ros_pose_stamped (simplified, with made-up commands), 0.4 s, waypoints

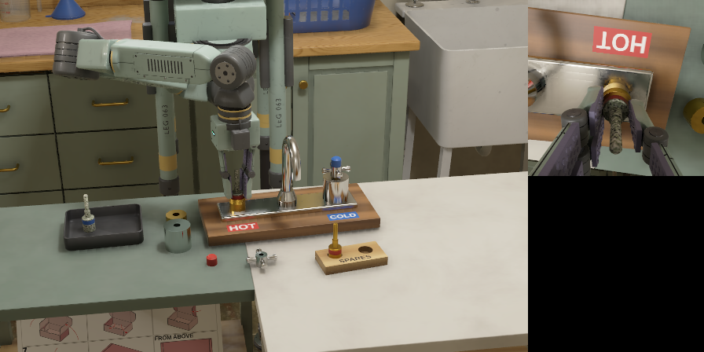R 582 -6 84, 0 0 -100, 18 -98 0, 22. Camera 2087 -123 838, -89 10 -44, 12 99 -2
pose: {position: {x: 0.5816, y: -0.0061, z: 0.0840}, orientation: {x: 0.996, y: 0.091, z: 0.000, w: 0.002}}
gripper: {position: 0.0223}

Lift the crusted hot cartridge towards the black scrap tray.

pose: {position: {x: 0.5814, y: -0.0077, z: 0.1149}, orientation: {x: 0.996, y: 0.087, z: 0.001, w: 0.004}}
gripper: {position: 0.0121}
